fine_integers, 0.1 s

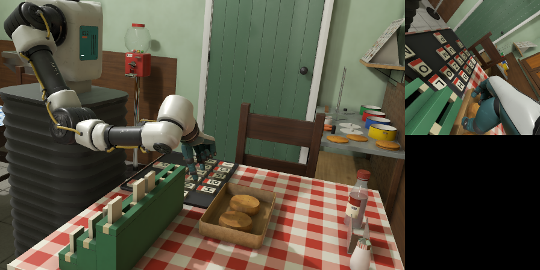R 550 -101 119, 23 11 -97, -14 99 8, 31, tips 15 15 125, 15 78 126, 6 44 74, -10 40 66, -22 39 59. Base. Camera 916 -933 498, -38 88 -29, 90 42 7
55026,-10066,11874,-1889,28933,1460,3076,1467,1509,12457,1459,7808,12565,626,4362,7375,-970,4020,6572,-2169,3925,5929,0,0,0

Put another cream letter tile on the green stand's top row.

54539,-7568,10256,-1925,30789,1076,3098,1462,1467,12477,1456,7794,12566,627,4328,7324,-979,4025,6488,-2153,3926,5941,-4,0,-5
